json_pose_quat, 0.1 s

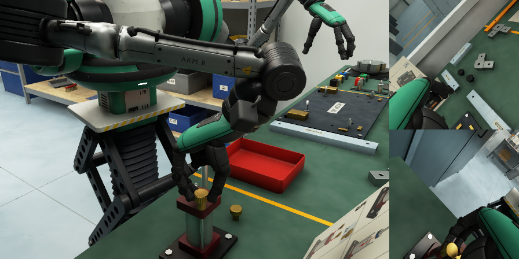R 460 -160 144, 0 1 -100, -90 -43 0, 17, tips 15 29 124, 24 61 125, 5 61 125, -10 43 56, -22 42 51. L 315 447 258, 1 0 -100, -100 0 -1, 96, tips 15 12 123, 21 -106 124, 4 -106 125, -12 -107 122, -28 -104 102. Base. Camera 777 -443 435, -69 60 -40, 66 75 -2
{"right": {"position": [0.460, -0.160, 0.144], "rotation": [0.004, -0.846, 0.533, 0.001], "gripper": 0.017, "thumb": [0.015, 0.029, 0.124], "index": [0.024, 0.061, 0.125], "middle": [0.005, 0.061, 0.125], "ring": [-0.010, 0.043, 0.056], "little": [-0.022, 0.042, 0.051]}, "left": {"position": [0.315, 0.447, 0.258], "rotation": [0.004, -0.706, 0.708, -0.001], "gripper": 0.096, "thumb": [0.015, 0.012, 0.123], "index": [0.021, -0.106, 0.124], "middle": [0.004, -0.106, 0.125], "ring": [-0.012, -0.107, 0.122], "little": [-0.028, -0.104, 0.102]}, "base": [0.000, 0.000, 0.000]}

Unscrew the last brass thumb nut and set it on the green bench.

{"right": {"position": [0.460, -0.160, 0.145], "rotation": [0.003, -0.826, 0.563, 0.000], "gripper": 0.004, "thumb": [0.015, 0.030, 0.124], "ring": [-0.011, 0.042, 0.056], "little": [-0.021, 0.041, 0.051]}}
